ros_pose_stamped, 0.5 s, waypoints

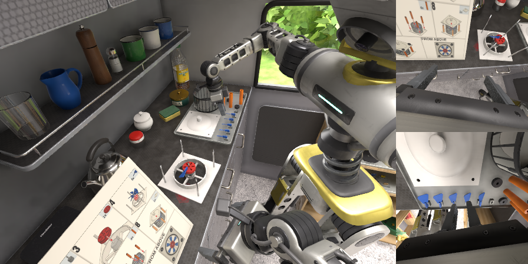R 220 -426 938, -24 9 -97, -31 -95 -1, 22. L 389 106 1002, 43 -47 -77, -74 -67 0, 110. Base. Camera 441 306 1491, -10 -74 -66, -98 20 -8
right_pose: {position: {x: 0.2199, y: -0.4264, z: 0.9382}, orientation: {x: -0.979, y: 0.156, z: 0.128, w: 0.024}}
right_gripper: {position: 0.0221}
left_pose: {position: {x: 0.3894, y: 0.1055, z: 1.0022}, orientation: {x: 0.860, y: -0.380, z: 0.313, w: 0.137}}
left_gripper: {position: 0.1100}
base: {forward: 0.0000, left: 0.0000, turn_left: 0.000}

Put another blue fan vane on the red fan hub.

right_pose: {position: {x: 0.1818, y: -0.4748, z: 0.9315}, orientation: {x: -0.955, y: 0.263, z: 0.134, w: 0.037}}
left_pose: {position: {x: 0.3895, y: 0.1055, z: 1.0023}, orientation: {x: 0.861, y: -0.381, z: 0.309, w: 0.135}}
